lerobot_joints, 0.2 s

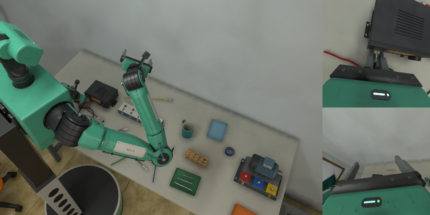R joints 45 38 -4 140 -113 84 41, 495 -181 1518, 71 64 -31, 54 -77 -34, 110. L joints 10 52 -66 103 -5 -50 -85, 420 303 848, 53 4 -85, 26 -96 12, 17. Torso joints 915. Base. Camera -119 -868 2388, 45 39 -81, 68 -74 2
{"right_j1.pos": 44.5, "right_j2.pos": 38.1, "right_j3.pos": -4.3, "right_j4.pos": 140.1, "right_j5.pos": -112.6, "right_j6.pos": 84.5, "right_j7.pos": 41.2, "right_grip.pos": 100, "left_j1.pos": 10.1, "left_j2.pos": 51.8, "left_j3.pos": -66.4, "left_j4.pos": 103.1, "left_j5.pos": -4.8, "left_j6.pos": -50.4, "left_j7.pos": -84.9, "left_grip.pos": 15, "t1.pos": 914.9, "forward.pos": 0.0, "left.pos": 0.0, "turn_left.pos": 0.0}

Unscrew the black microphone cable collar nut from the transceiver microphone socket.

{"right_j1.pos": 44.5, "right_j2.pos": 38.1, "right_j3.pos": -4.3, "right_j4.pos": 140.1, "right_j5.pos": -112.7, "right_j6.pos": 84.5, "right_j7.pos": 41.2, "right_grip.pos": 100, "left_j1.pos": 7.1, "left_j2.pos": 54.2, "left_j3.pos": -63.6, "left_j4.pos": 102.5, "left_j5.pos": -7.1, "left_j6.pos": -39.2, "left_j7.pos": -78.5, "left_grip.pos": 0, "t1.pos": 915.0, "forward.pos": 0.0, "left.pos": 0.1, "turn_left.pos": 0.0}
